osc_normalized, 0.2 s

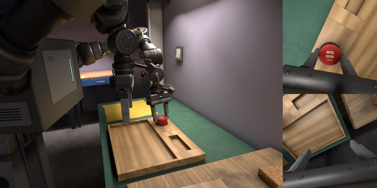R 371 -110 197, 0 0 -100, 0 -100 0, 110. L 499 138 56, 8 -15 -98, -87 -49 0, 56. Base. Camera 426 -625 393, -2 96 -27, 100 0 -6

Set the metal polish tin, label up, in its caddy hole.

[0.000, 0.000, 0.000, 0.000, 0.000, 0.000, -1.00, 0.004, 0.000, -0.039, 0.000, 0.000, 0.000, 0.15, 0.000, 0.000, 0.000]
